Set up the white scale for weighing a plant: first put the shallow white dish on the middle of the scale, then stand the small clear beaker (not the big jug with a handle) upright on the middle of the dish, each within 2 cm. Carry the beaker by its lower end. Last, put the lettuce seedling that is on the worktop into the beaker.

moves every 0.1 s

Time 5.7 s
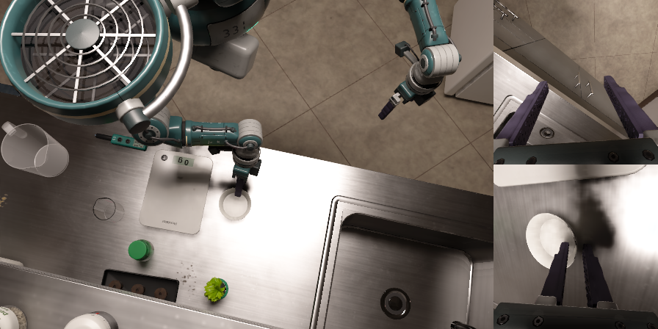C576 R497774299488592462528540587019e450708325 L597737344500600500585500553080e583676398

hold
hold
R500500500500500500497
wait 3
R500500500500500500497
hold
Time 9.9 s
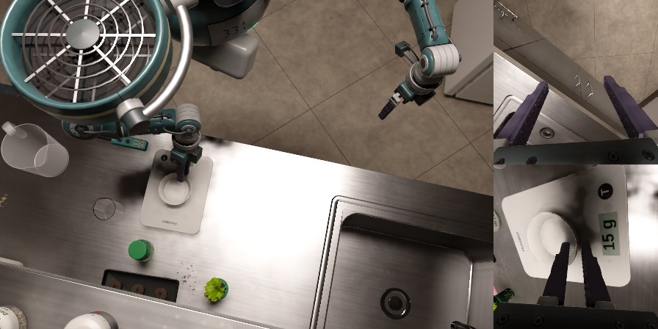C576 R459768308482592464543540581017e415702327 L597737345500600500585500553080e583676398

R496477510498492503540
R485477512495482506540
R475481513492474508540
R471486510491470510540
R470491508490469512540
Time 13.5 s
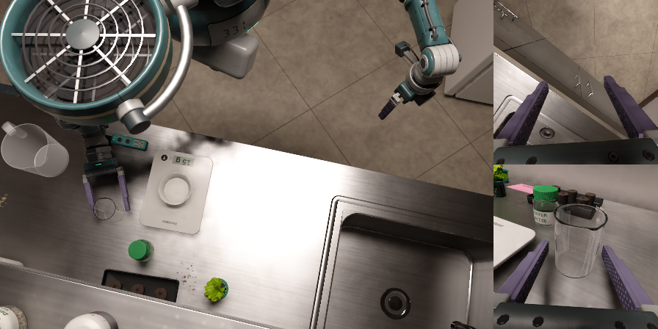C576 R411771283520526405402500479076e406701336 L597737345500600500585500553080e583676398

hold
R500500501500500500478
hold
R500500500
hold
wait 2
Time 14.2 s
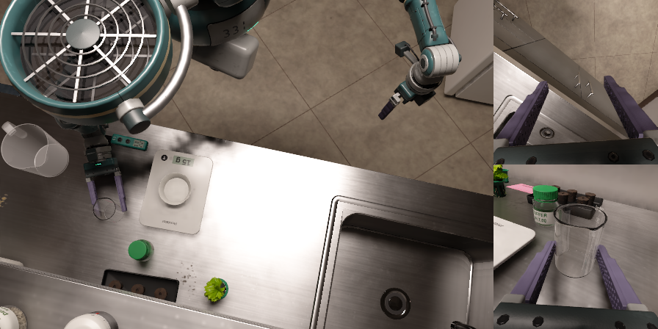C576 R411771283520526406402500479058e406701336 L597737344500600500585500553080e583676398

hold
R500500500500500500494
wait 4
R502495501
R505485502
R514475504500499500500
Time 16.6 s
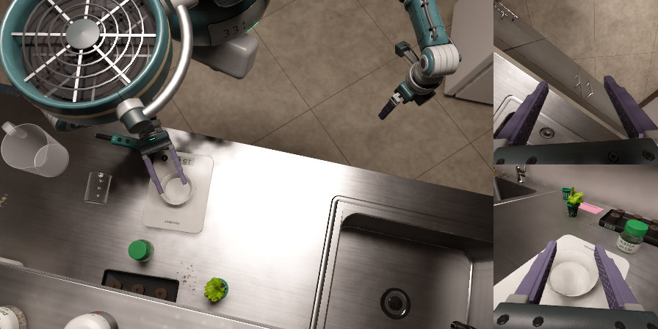C576 R455758297536526410407500462054e407698330 L597737345500600500585500553080e583676398

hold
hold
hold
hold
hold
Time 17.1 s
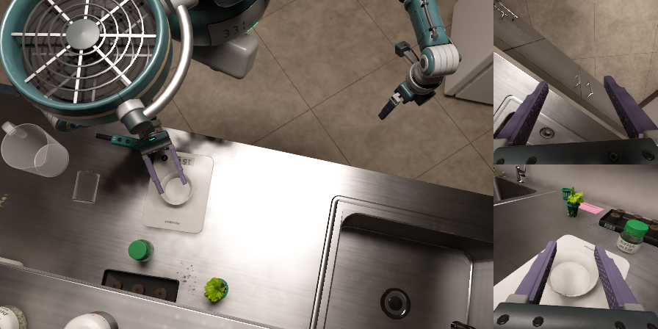C576 R455758297536526410407500462054e407698330 L597737344500600500585500553080e583676398

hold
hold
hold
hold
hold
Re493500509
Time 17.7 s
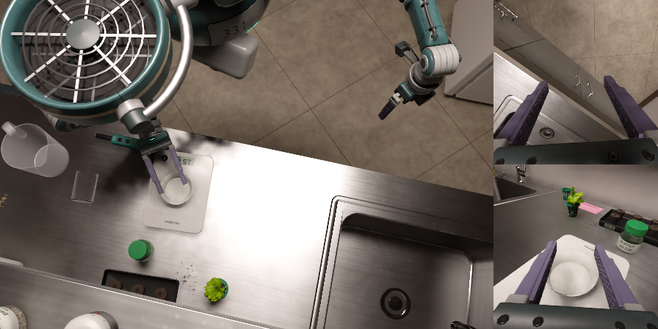C576 R455758297536526410407500462054e407698330 L597737344500600500585500553080e583676398

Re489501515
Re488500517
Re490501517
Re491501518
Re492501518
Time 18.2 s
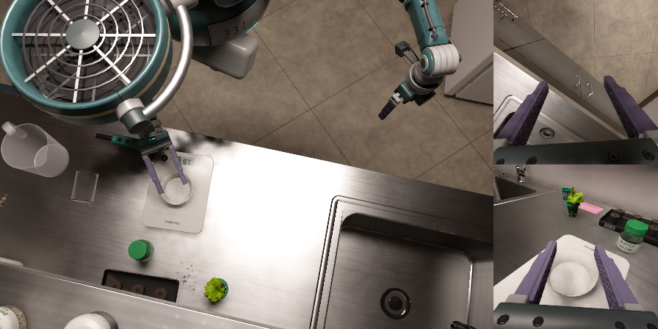C576 R455758297536526410407500462054e402698338 L597737345500600500585500553080e583676398

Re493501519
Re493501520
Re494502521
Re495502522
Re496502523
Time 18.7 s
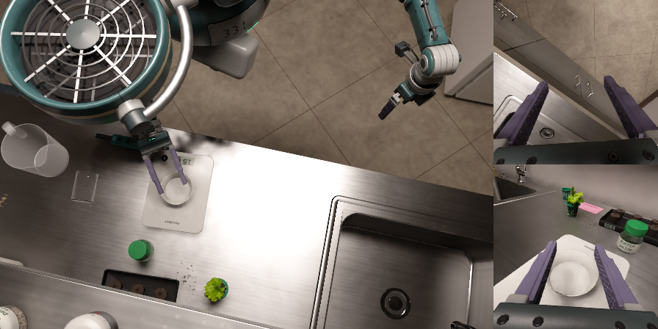C576 R455758297536526410407500462054e399698348 L597737345500600500585500553080e583676398

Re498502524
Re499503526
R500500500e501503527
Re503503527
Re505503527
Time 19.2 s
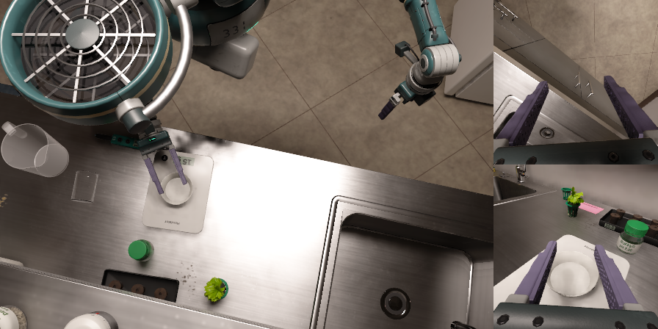C576 R455758297536526410407500462054e398700361 L597736344500600500585500553080e583676398

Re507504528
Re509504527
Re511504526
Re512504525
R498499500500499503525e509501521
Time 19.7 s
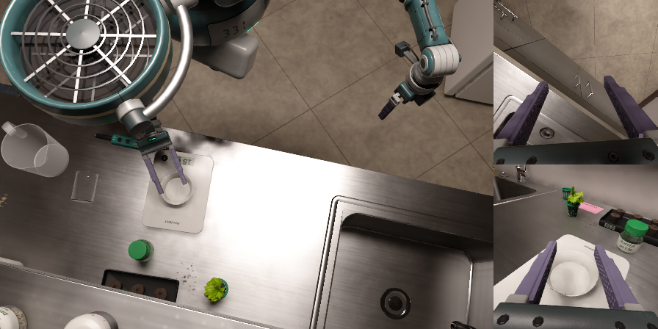C576 R455758297536526411407499462054e403701375 L597737345500600500585500553080e583676398

R493497500500497510500e502496516
R487496500500495518500
R482494500500493526500
R479493500501491531500
R477491500500489534500
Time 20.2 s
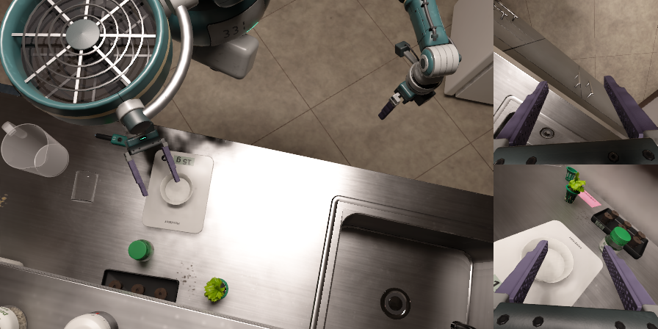C576 R446755297533541415420465452079e406698387 L597737344500600500585500553080e583676398

R476491501500487535500e550506539
R475494502502486536500e539506523
R473496502503486536500e518503508
R472497501504485534500e501501500
R473497501504483533500e497502496
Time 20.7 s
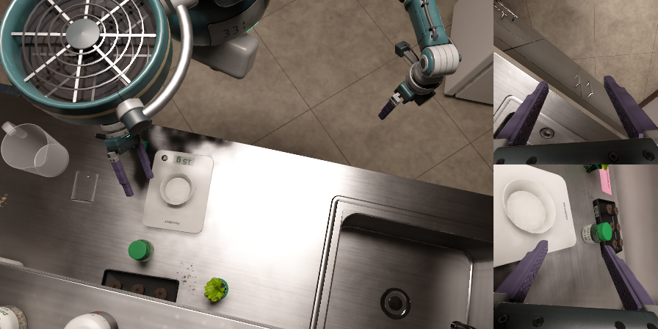C576 R433752298522562425469431434079e420699397 L597737345500600500585500553080e583676398

R474497501505482532500e496504494
R475499501506481531500e493504491
R474500501507479530500e487502488
R474500502508478528500e484501486
R474501502509477528500e477497484
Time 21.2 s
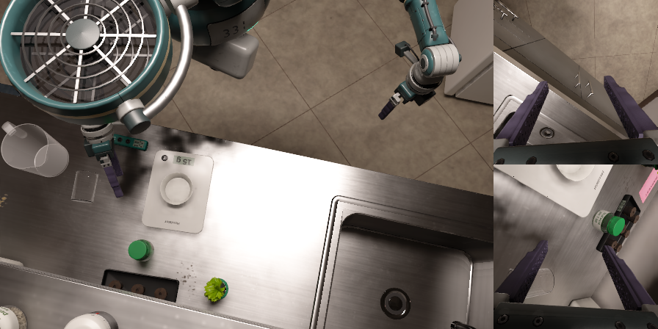C576 R420751299509579439531439427079e414700392 L597737345500600500585500553080e583676398

R475502502509476527500e474494481
R474503502510475525500e475493480
R474505503512474523500e474490478
R474505502513473522500e477491477
R474506502513472522500e478489476
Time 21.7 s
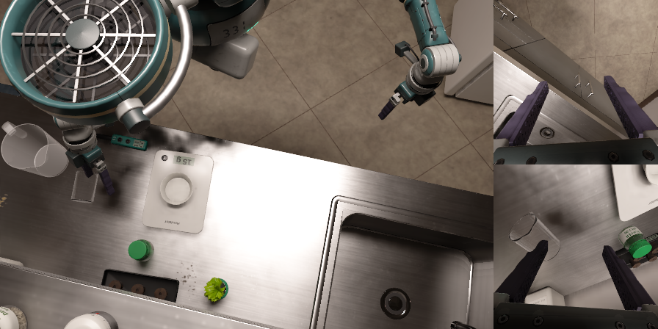C576 R407753300497590457580477445079e402696382 L597737344500600500585500553080e583676398

R475506502514472521500
R475507503514473519500
R476506502514474517500
R480506502512478514500
R485504501509484511500
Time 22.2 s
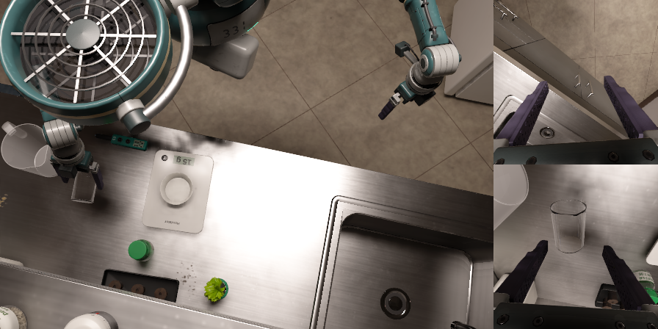C576 R395756301484595475598513485079e391687369 L597737344500600500585500553080e583676398

R490503502506490507500
R495501500503495503500
R499500500
hold
hold
R498508498
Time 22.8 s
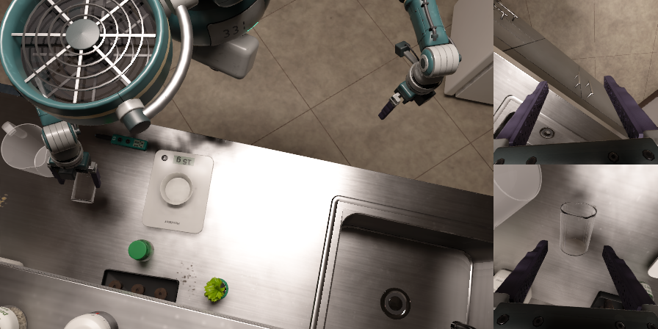C576 R393757301481596478598517492079e389685366 L597737345500600500585500553080e583676398

R497517496500501500500
R496522495
R496523495e506512494
R495522495
R497520496500501500500
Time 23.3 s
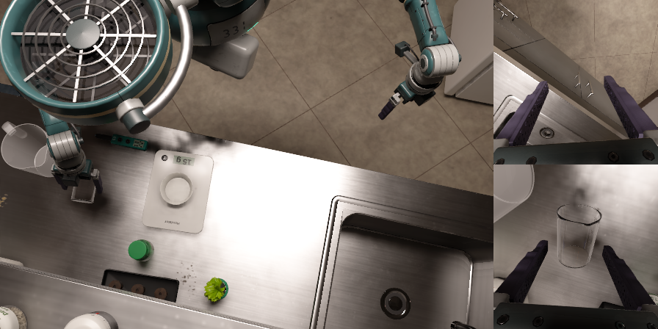C576 R391767299481596478598517491079e391690363 L597737345500600500585500553080e583676398

R497516496
R497513496
R498508498
hold
hold
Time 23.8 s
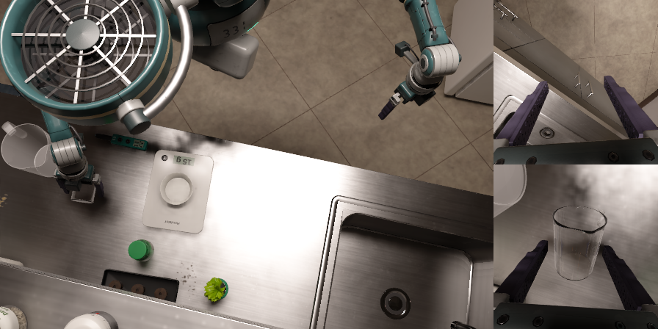C576 R390773298481596478598517490079e393692361 L597737345500600500585500553080e583676398

hold
R500500500500500500475
hold
hold
hold
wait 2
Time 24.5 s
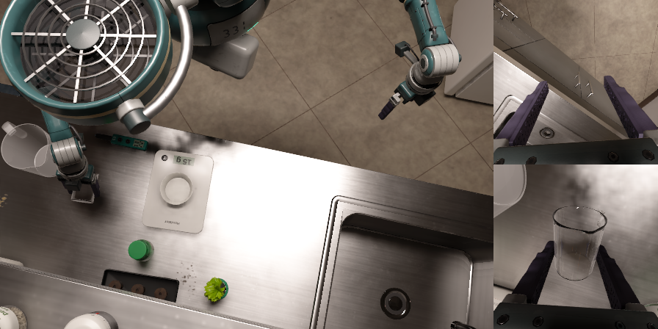C576 R390773298481596478598517490057e393692361 L597737344500600500585500553080e583676398

hold
hold
R500500500500500500495
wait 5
R501488500
R503477500499502498500
R507473499497506494500
R513477500496511490500
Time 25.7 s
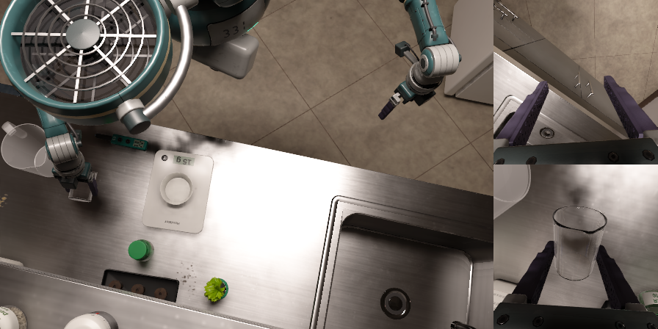C576 R392765298483596477598514486057e391689363 L597737344500600500585500553080e583676398

R516483500495513488500
R517488500494513487500e507508515
R518492500494514487500
R518494500495514486500
R518495499495514486500
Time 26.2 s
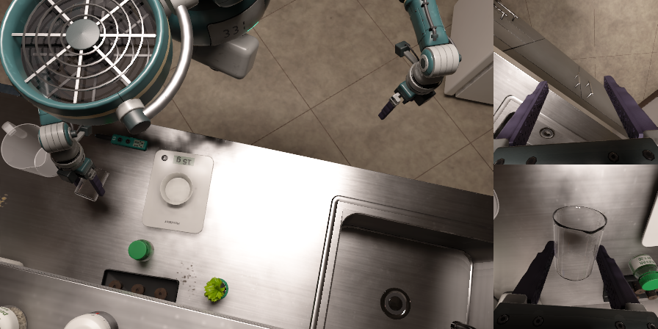C576 R400759298499595470592490463057e394692370 L597737345500600500585500553080e583676398

R517494499495513486500
R517495500496513486500
R517495500496513486500
R518496499497513486500
R518496499498513485500
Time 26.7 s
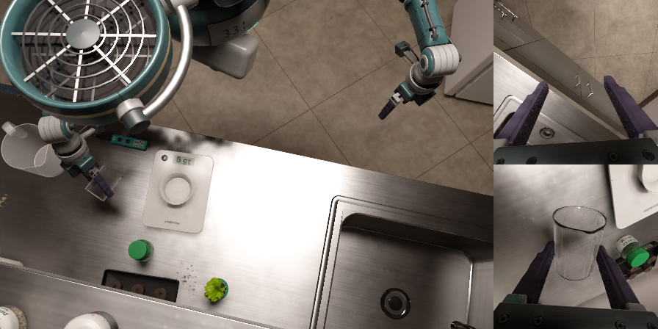C576 R408757297512592462578467446057e398696376 L597737345500600500585500553080e583676398

R517496500498513485500
R517496500498513485500
R518497500499513485500
R517497500500512484500
R517497500500511484500
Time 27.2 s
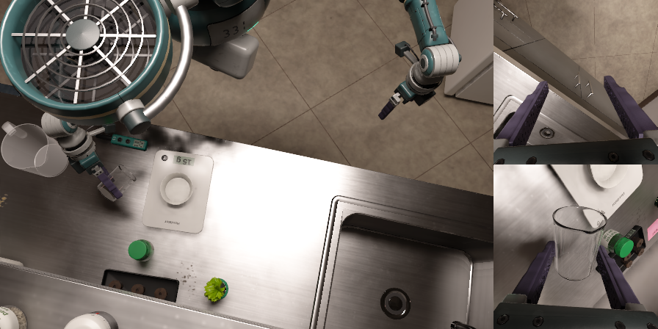C576 R418755297528585454549447431057e404700380 L597737345500600500585500553080e583676398

R517497500500511484500
R517498500501511484500e515509506
R517499500502511483500
R517499500502511483500
R517499501502510483500
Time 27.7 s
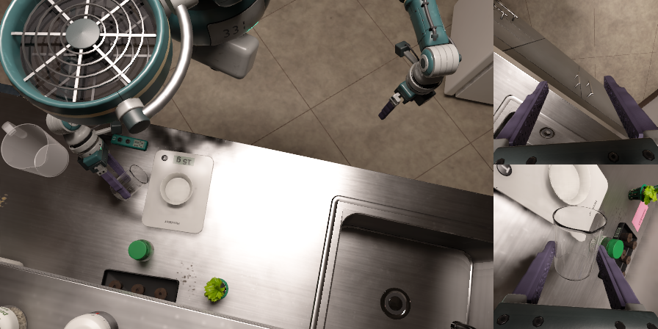C576 R427754297542575449518438423057e411704382 L597737344500600500585500553080e583676398

R517499501503510483500
R517499500503509483500
R517500500504509483500
R517501500504508483500
R517501501505508482500
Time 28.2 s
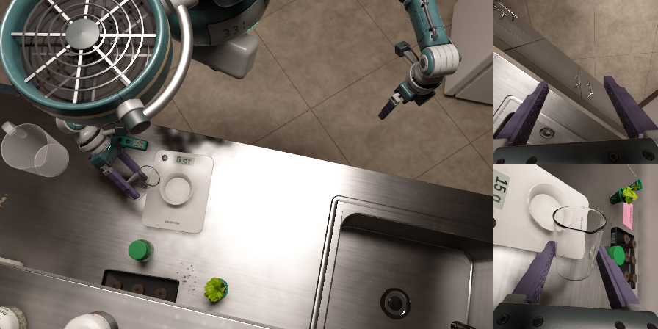C576 R435754297554564445486442420057e416707384 L597737345500600500585500553080e583676398

R517501501505507482500
R517501501506507482500
R517502501506507483500
R517502501506506483500
R517502501506506482500
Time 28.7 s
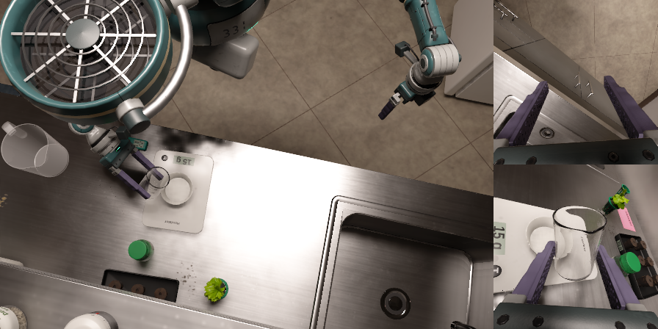C576 R444755298565550443460458418057e421710383 L597737345500600500585500553080e583676398

R516502500507506482500
R516503501507505482500e512507495
R516503501507504483500e512507494
R516503501507504483500
R514503501507504484500
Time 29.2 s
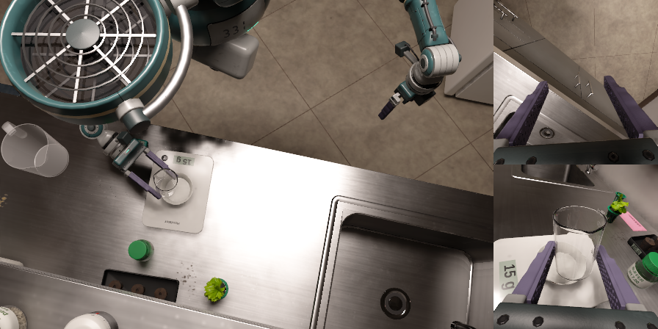C576 R453757298573535442444484419057e427713380 L597737345500600500585500553080e583676398

R513503500506504485500
R510502500505503489500
R507501500503502493500
hold
R501500500500500499500
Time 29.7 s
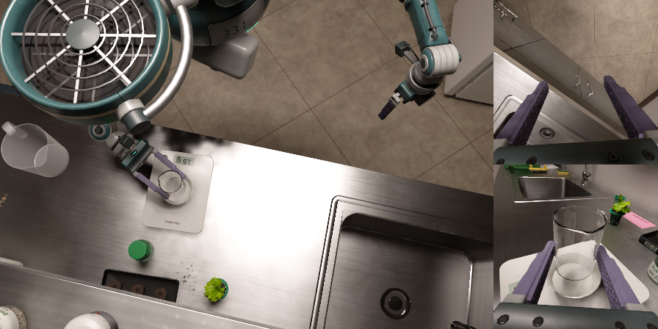C576 R457758298576526441439499421057e429714378 L597737345500600500585500553080e583676398

hold
hold
R500509500
R500517500
R500519500
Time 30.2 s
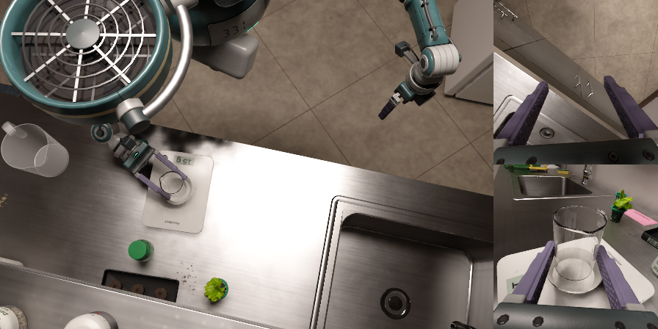C576 R457762298576526441439500421057e430715376 L597737345500600500585500553080e583676398

R500514500500500500500
R500508500
hold
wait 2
R499500500500500500511
hold
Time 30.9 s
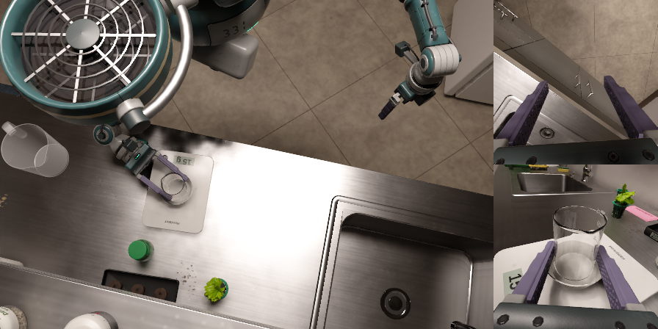C576 R457765298576526441439500421057e430716374 L597737345500600500585500553080e583676398

hold
hold
hold
hold
R496498503
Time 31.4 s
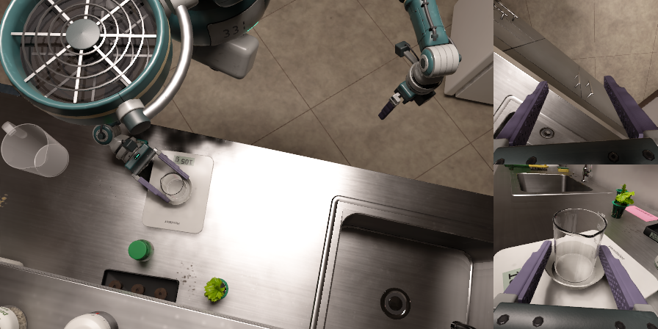C576 R457765298576526441439500421068e430716374 L597737344500600500585500553080e583676398

R489494509
R481485514501501501510
R477475516501504502500
R482465511502507505500
R493458502503510508500
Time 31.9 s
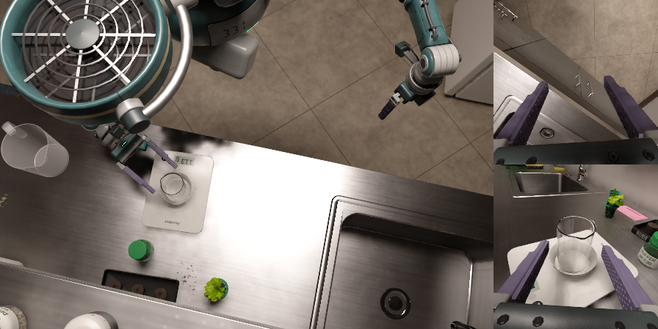C576 R449756304572530438435499424078e427711385 L597737345500600500585500553080e583676398

R505460487504512509500e504483530
R515470472504513507500e504494511
R521483461504512504500e508509491
R524495454503510502500e515519475
R525503453503509501500
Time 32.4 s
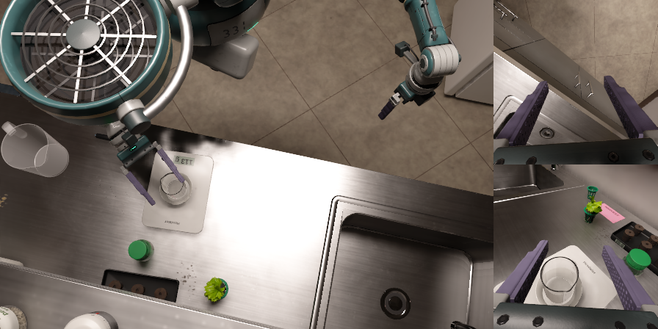C576 R456743290555542428422496438078e431710387 L597737345500600500585500553080e583676398

R526508452504509501500
R526511453504509501500
R525513454504509501500
R525516455504509501500
R525518455505509501500
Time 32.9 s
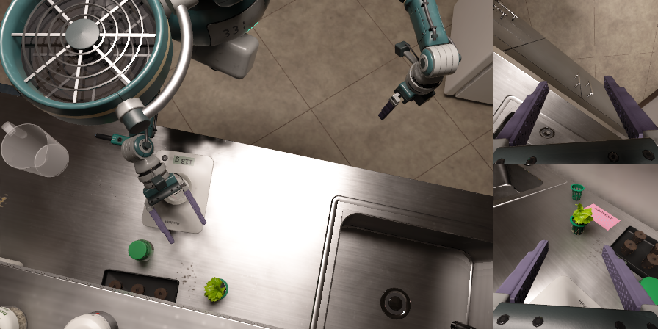C576 R468749266543548423413498451078e446718367 L597737345500600500585500553080e583676398

R524519457504508501500
R523519460504507501500
R520518467503506501500
R515513476503505501500
R509509486
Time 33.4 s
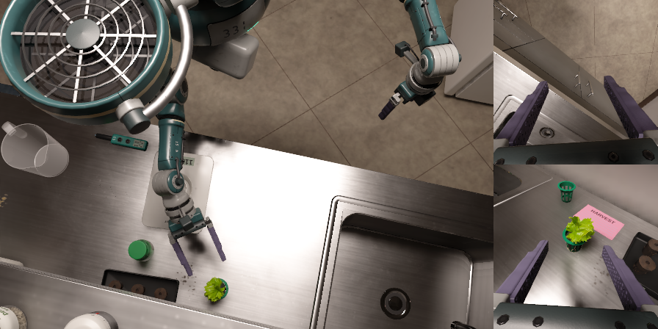C576 R478757247533552421408500461078e458716349 L597737344500600500585500553080e583676398

R504505493
hold
R500501501
hold
R501501500
R502504494
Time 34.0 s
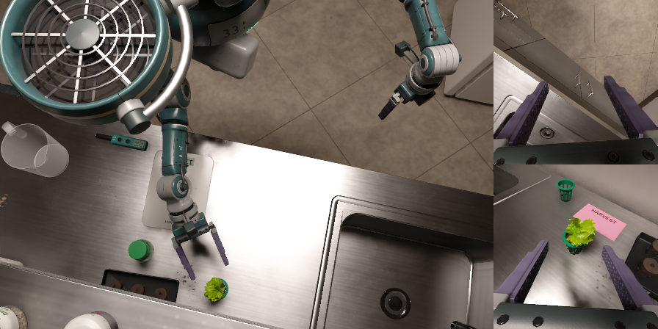C576 R480758245532553422408500462078e459715347 L597737345500600500585500553080e583676398

R505508487
R508512481
R510514478
R508512480
R507511483
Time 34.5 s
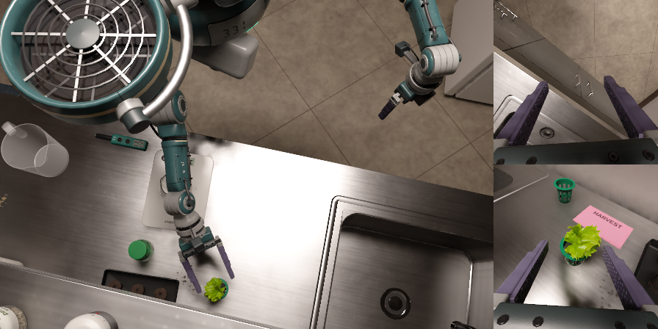C576 R483763236532553421408500462078e457712335 L597737344500600500585500553080e583676398

R507509487500500499500
R505509489500500500500
R501506494
R499503498
hold
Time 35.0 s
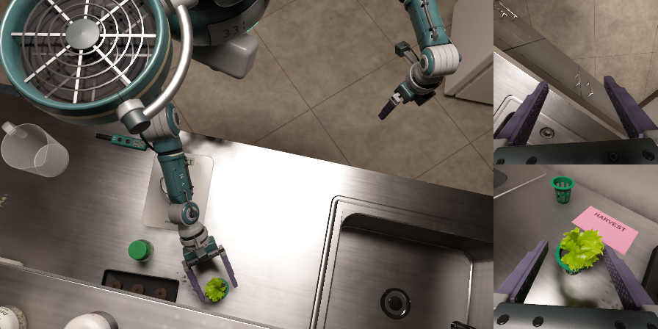C576 R485767232532553421407500462078e455707326 L597737345500600500585500553080e583676398

hold
R500500500500500500497
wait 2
R500500500500500500496
hold
R500500500500500500497
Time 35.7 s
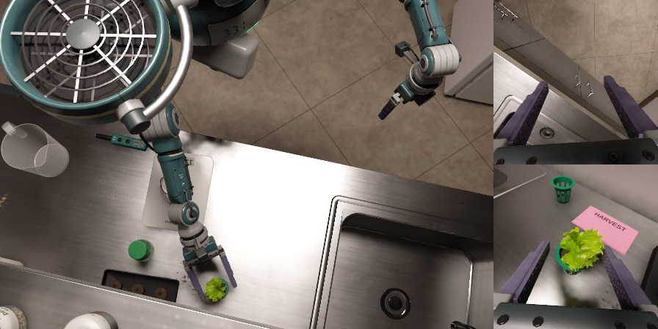C576 R485767231532553421407500462071e455707326 L597737344500600500585500553080e583676398

hold
R500500500500500500497
hold
R500500500500500500497
hold
